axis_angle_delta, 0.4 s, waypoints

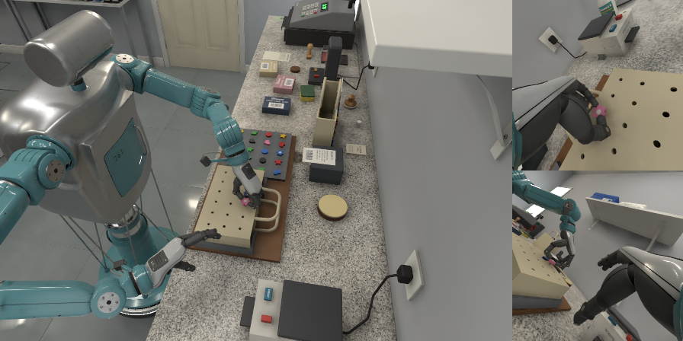R 490 -316 154, 58 52 -63, 45 45 77, 96, tips 15 -12 123, 21 106 124, 4 106 125. L 557 -103 93, -12 -3 -99, -86 50 9, 11, tips 17 -28 107, 18 -64 108, 7 -44 66. Base. Camera 688 -697 859, -12 69 -72, 99 17 0

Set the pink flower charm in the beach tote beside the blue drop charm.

right position: 0.0 0.1 -0.1
left position: 0.0 0.0 -0.8; rotation: -0.31 0.95 0.04 2.0; gripper: 0.8; thumb: 0.0 -0.1 -0.1; index: 0.1 0.4 -0.1; middle: 0.0 0.0 0.0
base: 0.0 0.0 0.0
